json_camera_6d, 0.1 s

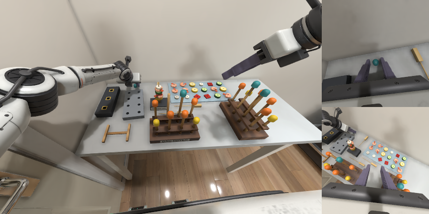R 249 -118 378, -25 17 95, 90 -32 29, 40. L -179 -154 738, 0 5 100, 100 -1 0, 40. Camera 461, 0 -68 -74
{"right": {"position": [0.249, -0.118, 0.378], "rotation": [-0.353, -0.932, 0.076, 0.902, -0.318, 0.292], "gripper": 0.040}, "left": {"position": [-0.179, -0.154, 0.738], "rotation": [-0.008, -0.999, 0.047, 1.000, -0.008, 0.003], "gripper": 0.040}}

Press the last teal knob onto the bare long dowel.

{"right": {"position": [0.250, -0.118, 0.378], "rotation": [-0.353, -0.932, 0.076, 0.902, -0.318, 0.292], "gripper": 0.040}, "left": {"position": [-0.179, -0.154, 0.738], "rotation": [-0.009, -0.999, 0.047, 1.000, -0.008, 0.003], "gripper": 0.000}}
